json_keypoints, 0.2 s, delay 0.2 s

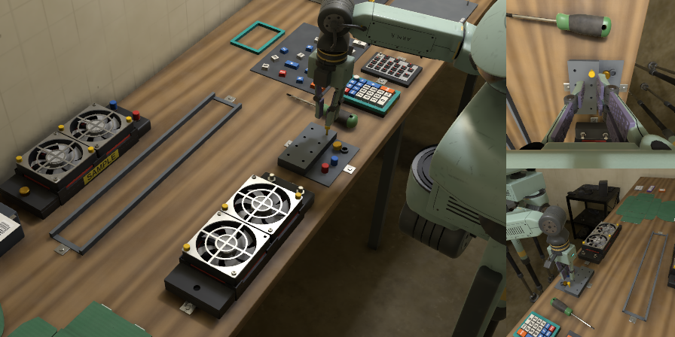R 590 -230 95, 0 0 -100, -100 -7 0, 20. Base. Camera 20 813 1025, 43 -59 -68, -80 -60 1
{"arm": {"points": [589.8, -230.1, 214.9, 610.0, -228.3, 95.0, 570.5, -231.3, 94.8]}, "base": [0.0, 0.0, 0.000]}

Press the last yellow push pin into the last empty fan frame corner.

{"arm": {"points": [590.3, -242.6, 200.3, 610.1, -241.5, 80.3, 570.5, -244.0, 80.3]}, "base": [0.0, -0.1, 0.000]}
